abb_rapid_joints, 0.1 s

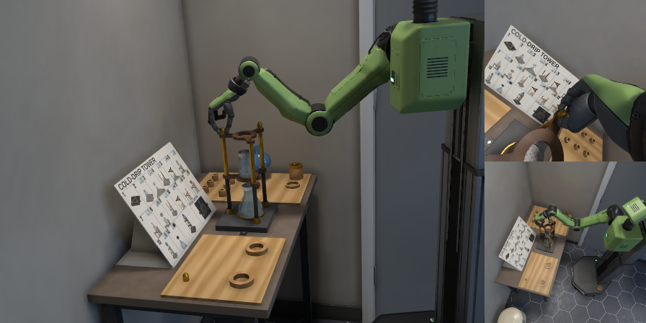R joints 43 6 94 -101 8, 641 -212 318, 0 0 -100, 98 -18 0, 10, tips 15 33 124, 24 58 125, 6 58 125, -10 41 64. Torso joints 741. Base. Camera 566 1481 780, 1 -95 -32, -100 2 -8
MoveAbsJ [42.8,6.3,94.2,-100.7,7.8], vmax, fine, tool0;
g_MoveTo 9.6;
Set_thumb [15.2,33.1,123.8];
Set_index [23.9,58.0,125.1];
Set_middle [6.0,57.5,124.9];
Set_ring [-9.8,40.6,64.2];
Set_torso [740.9];
Set_base [0.0,0.0,0.0];

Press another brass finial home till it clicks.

MoveAbsJ [43.3,6.2,94.4,-101.4,7.7], vmax, fine, tool0;
g_MoveTo 0.0;
Set_thumb [16.0,44.6,120.4];
Set_index [22.9,52.4,123.5];
Set_middle [5.7,53.1,122.6];
Set_ring [-9.8,40.6,61.2];
